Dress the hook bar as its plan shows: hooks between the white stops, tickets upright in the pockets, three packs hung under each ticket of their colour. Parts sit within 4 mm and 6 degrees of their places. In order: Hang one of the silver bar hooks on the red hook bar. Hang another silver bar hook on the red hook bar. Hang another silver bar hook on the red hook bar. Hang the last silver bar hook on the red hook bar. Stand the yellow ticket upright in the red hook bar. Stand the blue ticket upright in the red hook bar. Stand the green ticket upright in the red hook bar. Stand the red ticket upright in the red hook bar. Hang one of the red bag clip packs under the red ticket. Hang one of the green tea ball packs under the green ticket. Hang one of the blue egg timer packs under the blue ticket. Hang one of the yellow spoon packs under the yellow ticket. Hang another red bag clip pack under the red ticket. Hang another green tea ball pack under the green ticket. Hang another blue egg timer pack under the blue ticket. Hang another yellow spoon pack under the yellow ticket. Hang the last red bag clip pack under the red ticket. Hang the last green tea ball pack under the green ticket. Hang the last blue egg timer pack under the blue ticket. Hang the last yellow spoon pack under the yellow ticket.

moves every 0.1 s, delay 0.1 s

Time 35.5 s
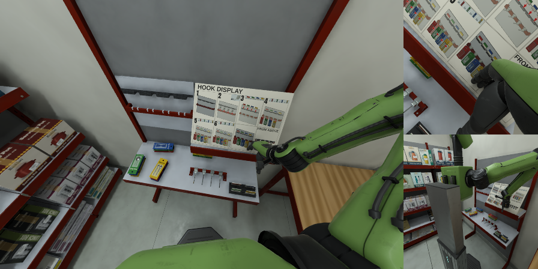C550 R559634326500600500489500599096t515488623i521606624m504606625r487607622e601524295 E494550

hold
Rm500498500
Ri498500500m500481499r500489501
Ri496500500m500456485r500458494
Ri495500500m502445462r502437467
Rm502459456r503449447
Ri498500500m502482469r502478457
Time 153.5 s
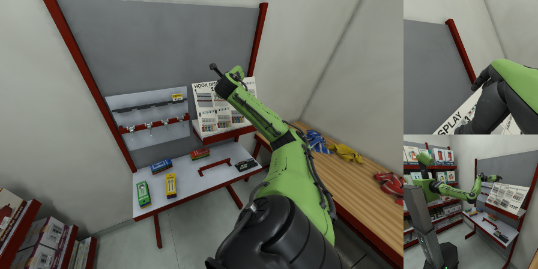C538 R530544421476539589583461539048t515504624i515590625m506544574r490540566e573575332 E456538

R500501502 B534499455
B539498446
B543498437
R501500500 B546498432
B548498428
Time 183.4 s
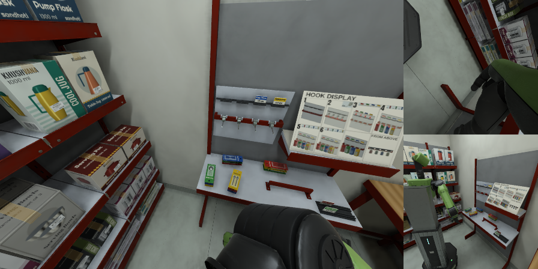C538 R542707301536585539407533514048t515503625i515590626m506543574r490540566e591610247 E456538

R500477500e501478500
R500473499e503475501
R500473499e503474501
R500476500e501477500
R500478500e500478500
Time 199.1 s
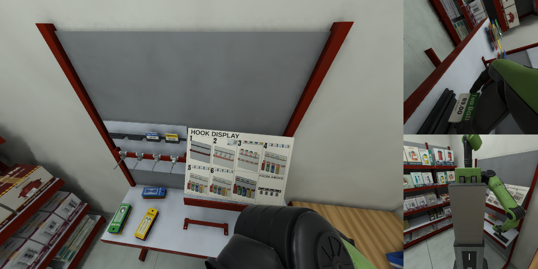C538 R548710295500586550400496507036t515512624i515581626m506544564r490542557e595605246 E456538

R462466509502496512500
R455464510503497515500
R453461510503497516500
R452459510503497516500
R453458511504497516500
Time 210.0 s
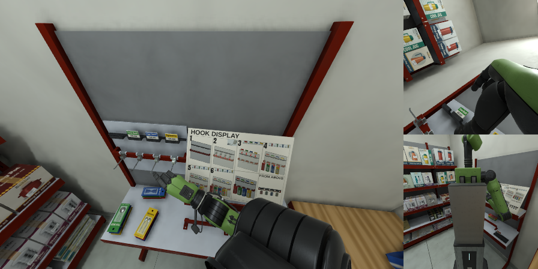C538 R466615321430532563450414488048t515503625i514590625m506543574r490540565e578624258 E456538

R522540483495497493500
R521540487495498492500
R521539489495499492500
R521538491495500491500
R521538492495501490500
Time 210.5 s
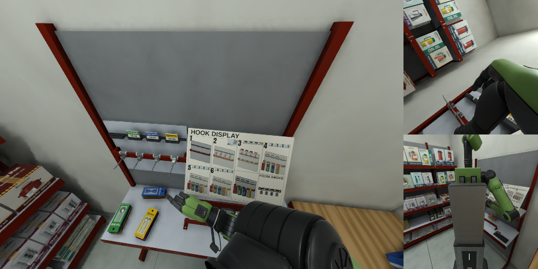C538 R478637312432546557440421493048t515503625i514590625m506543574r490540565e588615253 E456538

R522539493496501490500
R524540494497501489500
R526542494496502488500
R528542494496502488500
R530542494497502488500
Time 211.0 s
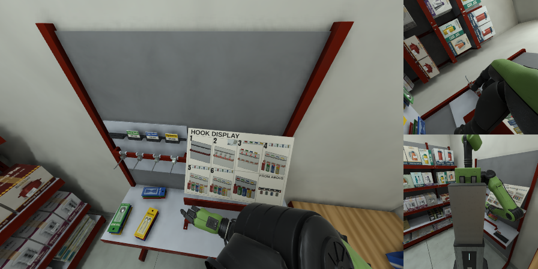C538 R492659309444563555425434500048t515503625i514590625m506543574r490540565e592610250 E456538

R532542494497502487500
R534542494497502486500
R537541493497502485500
R540541493497502484500
R542541493497502484500
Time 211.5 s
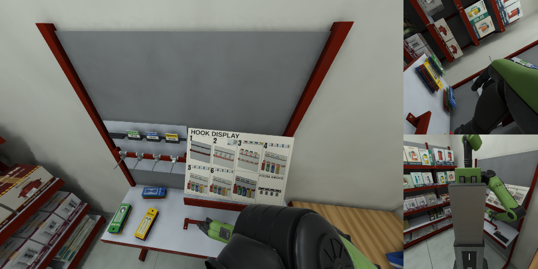C538 R511682305464577552411454505048t515503625i514590625m506543574r490540565e595606249 E456538

R544540492497501484500
R545539491497501484500
R546536491497501484500
R544532492497501484500
R540527493498500486500
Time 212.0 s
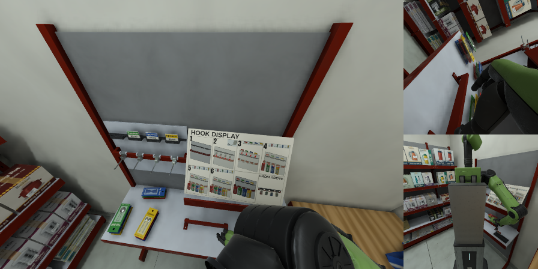C538 R536703301489586549402482509048t515503625i514590625m506543574r490540565e596605249 E456538

R534522494498500488500
R526516496498500491500
R518511497498500494500
R509506499499500497500
hold
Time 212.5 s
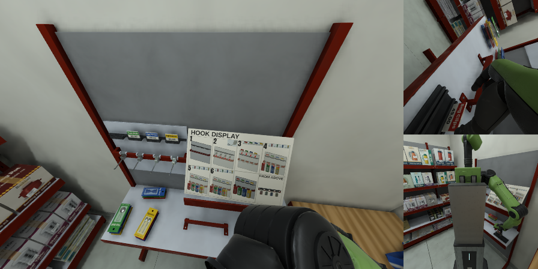C538 R552712299504588547401499510048t515503625i514590625m506543574r490540565e596605249 E456538

R499500500
hold
hold
hold
R500504502501500500500
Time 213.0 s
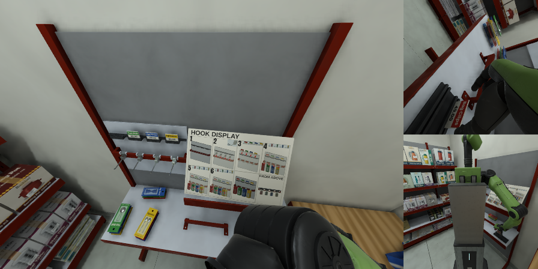C538 R552712299504588547401500510048t515503625i514590625m506543574r490540565e596605249 E456538

R500509504502500499500
R500513506504500499500
R500515507504500499500
R500514506503500499500
R500511505502500499500
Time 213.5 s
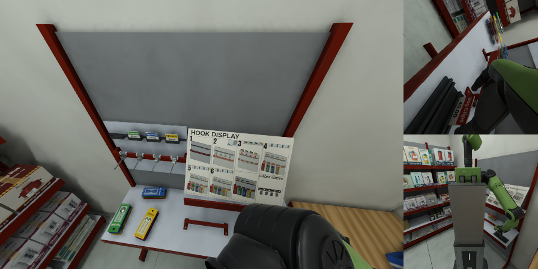C538 R552719302506585552401501511048t515503625i514590625m506543574r490540565e591611249 E456538

R500508504501501500500
R500506503
R500503502
R500501501
hold
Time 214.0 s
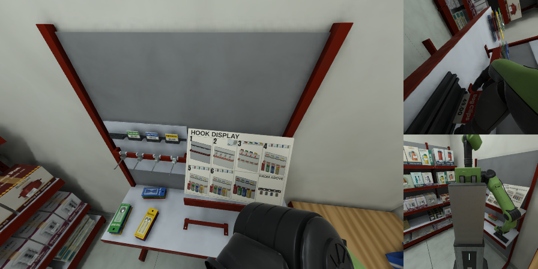C538 R552721303507584553401500512048t515504625i514589625m506543574r490540565e588614249 E456538

Rt500503500i500496500
hold
Rt500503500i500496500
Rt500503500i500495500
Rt500503500
Rt500503500i500495500
Rt500503500i500495500
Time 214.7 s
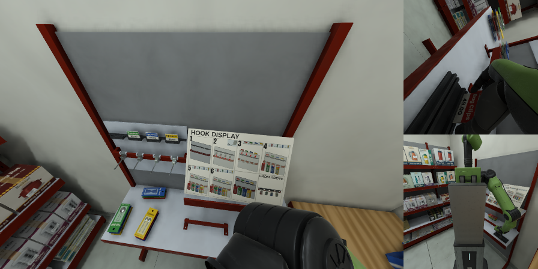C538 R552721303507584553401500512040t515508625i515583625m506543574r490540565e588614249 E456538

Rt500503500i500495500
Rt500498500i501500500
Rt501503500i501496500m500500499
Rt501507499i501493499m500500497r500500497
hold
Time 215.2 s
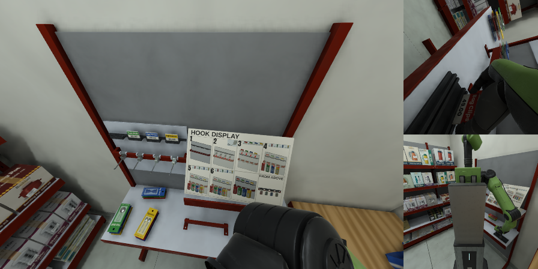C538 R552721303507584553401500512037t515509625i515579625m506543573r490540565e588614249 E456538

Rt500508499i501492499m500500497r500500497
Rt500508500m500500497r500500497
Rm500500497
Rm500500497r500500497
hold
R500498500m500500497r500501498
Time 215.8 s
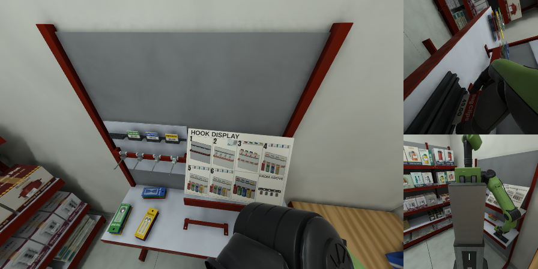C538 R552721303507584553401501512036t515510624i516579625m506544568r490540560e588614249 E456538

R500494500498500500500
R500489500498499500500
R500484500498498501500m500501499r500501499
R496480500498497502500
R487476501499496505500
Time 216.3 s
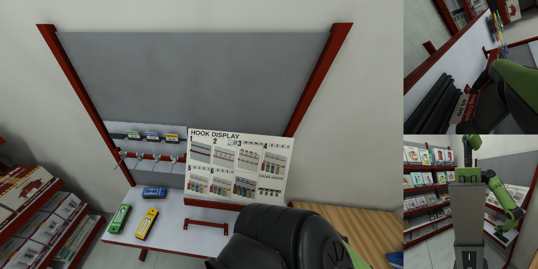C538 R552716303505586551401500510036t515510624i516579625m506544565r490541558e594608251 E456538

R477474502500495508500
R469472502501496510500
R463470502501497513500
R460469501501497514500
R459468502501497515500
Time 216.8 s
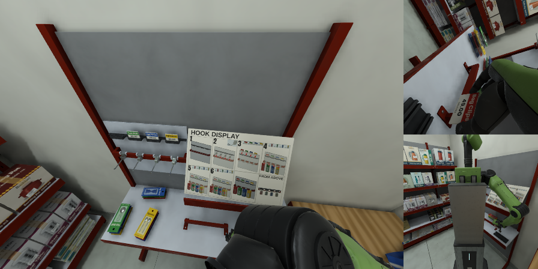C538 R534699304485584552402480503037t515510624i516579625m506544565r490542557e597604252 E456538

R459466503501498515500
R460465503501498515500
R461464503502498515500
R462465503502498515500
R464464504501498514500
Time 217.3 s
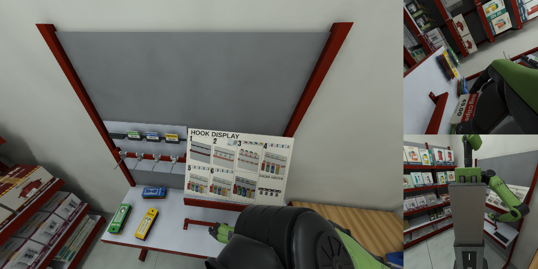C538 R514682305463577553410457500037t515510624i516579625m506544565r490542557e597605252 E456538

R466464504501499514500
R468463504502499514500
R470463504503499513500
R471462505503499513500
R473462505503499513500
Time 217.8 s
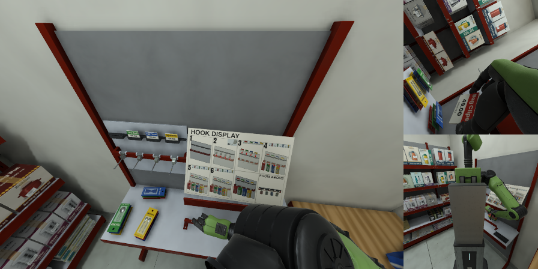C538 R496662308445564554423436496037t515510624i516579625m506544565r490542557e594608253 E456538

R474463505503499512500
R476464506503499512500
R477465507503499511500
R478465507503500511500
R478465508503500511500
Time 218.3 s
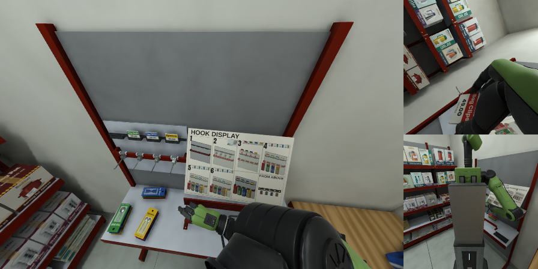C538 R481640311431546556440420491037t515510624i516579625m506544565r490542557e589614254 E456538

R479465510504500510500
R479465512505501510500
R479465514505502510500
R479466516505502509500
R481469516504503508500
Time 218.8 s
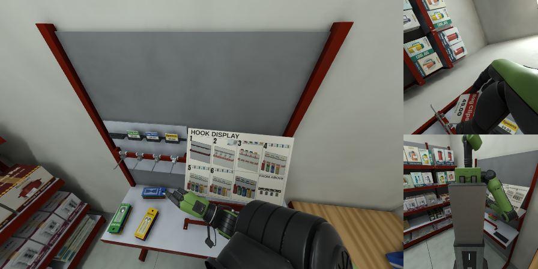C538 R471623317426530560454412486037t515510624i516579625m506544565r490542557e579623258 E456538

R483473516503503506500
R486478514503503505500
R489483511503502504500
R493490507502502502500
R497495503
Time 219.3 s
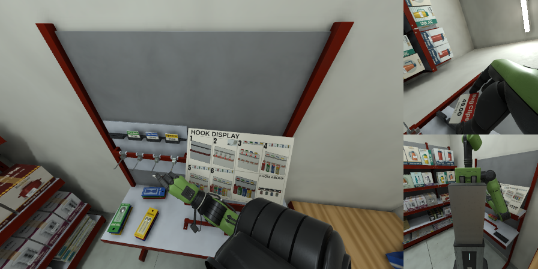C538 R463609325426519565462409483037t515510624i516579625m506544565r490542557e570630262 E456538

hold
hold
hold
R497496504500501501500
R493491509501502502500
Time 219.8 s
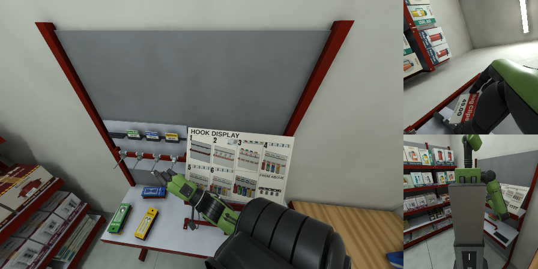C538 R462607326427518566462409483037t515510624i516579625m506544565r490542557e569630262 E456538

R489486515501503503500
R486483520501504503500
R482479525502506503500
R479476528501507503500
R477474531500507503500
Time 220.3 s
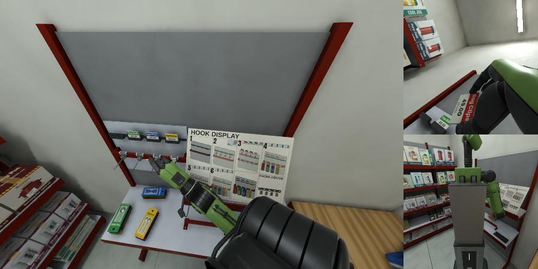C538 R454599338432513572466407484037t515510624i516579625m506544565r490542557e554636269 E456538

R475474533499507503500
R473475534498508502500
R471476534497508501500
R469477533495507499500
R466479532494506498500
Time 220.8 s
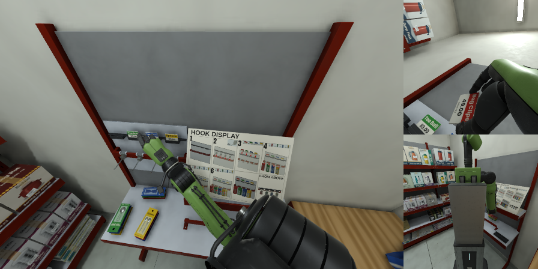C538 R440586356442515580466406493037t515510624i516579625m506544565r490542557e526638281 E456538

R464481530493505497500
R461483527492503495500
R459485524491502493500
R457487521490500491500t502508500i500492500r500501500
R456490517490499489500
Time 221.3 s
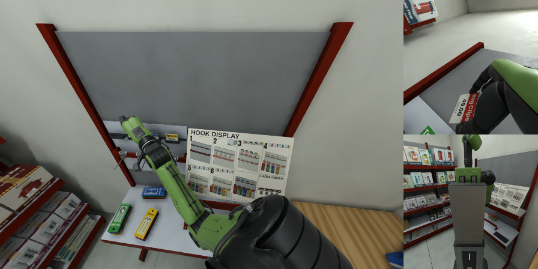C538 R419578370448532579457410508037t515510624i515579625m506544565r490542557e497629292 E456538

R455493513490498487500
R455495508490496485500
R455497503491495483500t499507500
R458500498491494482500
R462502495491493481500
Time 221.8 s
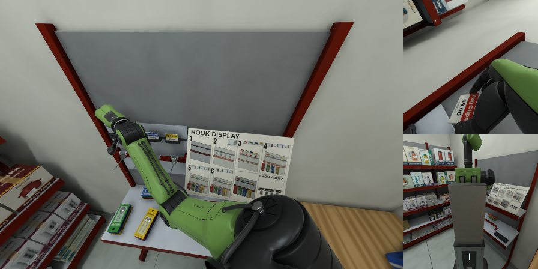C538 R396576374456558568433428518037t516509625i515578626m506544565r490543557e476611300 E456538

R467504493492493480500
R472506492493492479500
R478509492493492478500
R485511493494493478500
R494513498494494479500
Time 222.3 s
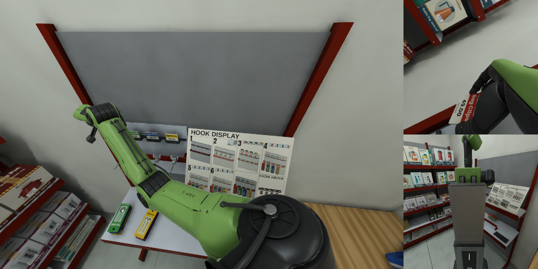C538 R383581370475580554409462515037t516509625i515578626m506544565r490543557e464592305 E456538

R502515503495495479500
R509516509496497481500
R514516514496499484500
R516514516497500488500
R515512515498501491500
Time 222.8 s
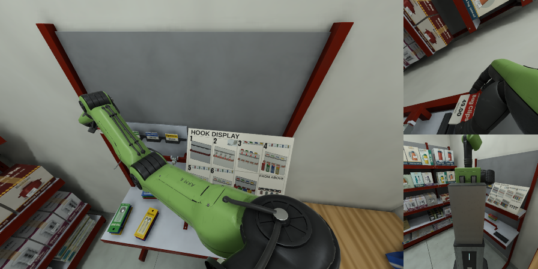C538 R389590375500588547401494512037t516509625i515578626m506544565r490543557e463580312 E456538

R512509512499501494500
R510506509499501496500
R505503504
hold
R500500500
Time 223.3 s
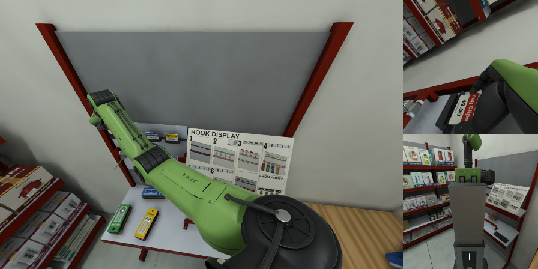C538 R393593379506589546401500513037t516509625i515578626m506544565r490543557e465579314 E456538

Rt499508500
hold
R500501500
R500503500501499500500
R500504499
R500505499501499500500
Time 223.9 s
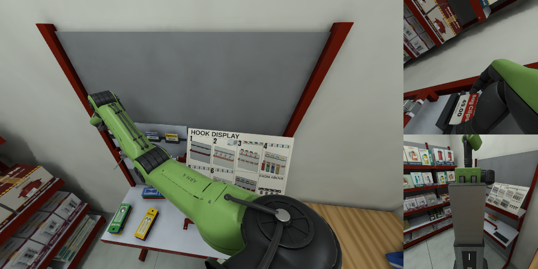C538 R393594379506588547401500512037t514509625i515578626m506544565r490543557e465580314 E456538

R499505500
R499504500
R500503500
R500503500
R500502500
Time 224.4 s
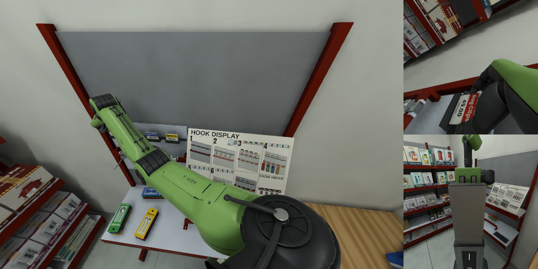C538 R393596379505588547401500511037t514509625i515578626m506544565r490543557e465581313 E456538

R500502500
R500502500
R500502500
hold
hold
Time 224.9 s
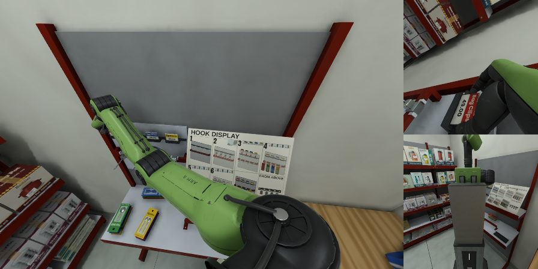C538 R393597379505588547401500511037t514509625i515578626m506544565r490543557e465582313 E456538

hold
R500501500501500501500t501506499i501494499
R500502500501501502500i500495499m500500501r500499501
Rt501505499i500496499m500500502r500499502
R500501500t501504500m500499503
R500502500i500497500m500499503r500499502
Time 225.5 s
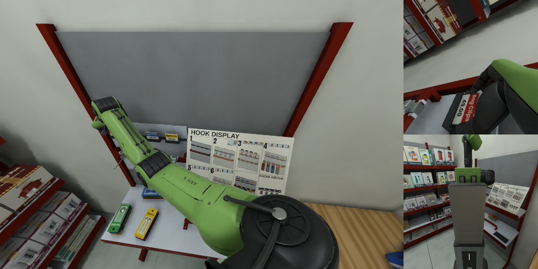C538 R393597379504588548401498512037t515509624i515578625m506544566r490542559e466584313 E456538

Rt500504500r500499502
Rm500500502r500499502
Rt500503500r500500502
Rm500500502
Rr500500501
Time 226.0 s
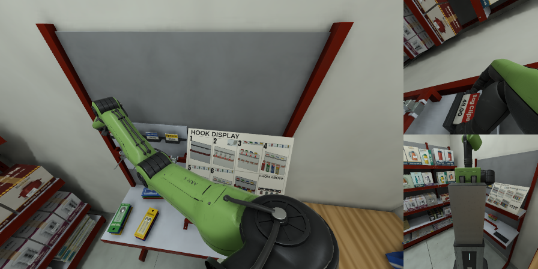C538 R393598379504588548401498512037t515509624i515579626m506543570r490541562e466584313 E456538

Rt500502500i500498500
Rt500501500i500499500m500500499
Rt500499500i500501500r500500499
Rt500498500i500502500
Rt500496500i500503500
Rt500496500i500504500
Rt500499500i500505500m500500502r500500502
Rt501501500m500500503r500500503
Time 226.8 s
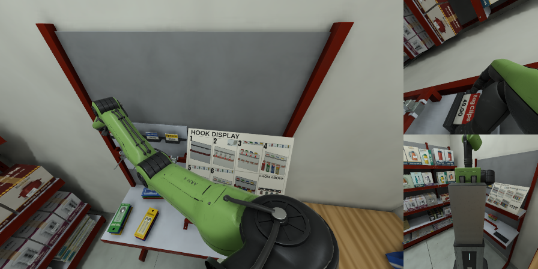C538 R393598379504588548401498512043t514505624i514583626m506543569r490541561e466584313 E456538

Rt501502500m500500504r500500504
hold
hold
R500495497500500500500t500497500i501504500m500500501
R500489494
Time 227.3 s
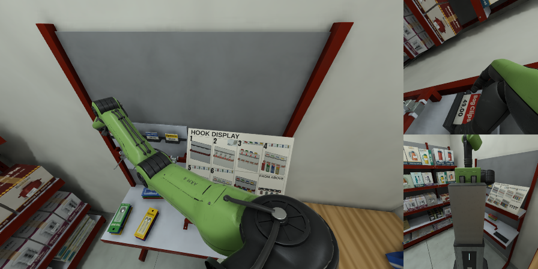C538 R393597379504588547401498512044t515506624i515587626m506543574r490541566e466584313 E456538

R499482490499499501500
R498477487499499502500t500505500i500496500
R496475485501500506500i500496500
R495478486503502512500i500496500
R497484490505504517500t500503500m500500499
